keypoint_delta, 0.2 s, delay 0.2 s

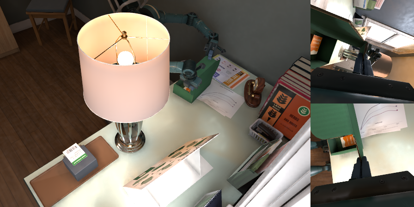R 250 964 975, 23 93 28, 77 0 -64, 2. L 370 916 1179, -27 5 -96, 10 -99 -8, 2. Base. Camera 1136, 3 75 66, 100 -5 0

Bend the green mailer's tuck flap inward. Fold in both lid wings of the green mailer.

R499500500505500498498500504 L503544496487440512512459492 B500500500
